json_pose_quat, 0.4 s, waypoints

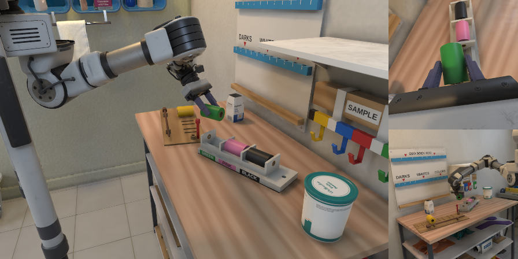R 715 -93 951, 14 -71 -69, -98 -19 -1, 49. Base. Camera 75 -785 1307, 57 71 -42, 77 -63 -3
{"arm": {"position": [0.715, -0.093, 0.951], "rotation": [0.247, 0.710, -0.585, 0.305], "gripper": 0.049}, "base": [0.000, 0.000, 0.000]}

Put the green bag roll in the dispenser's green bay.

{"arm": {"position": [0.695, -0.143, 0.919], "rotation": [0.266, 0.676, -0.622, 0.291], "gripper": 0.043}}
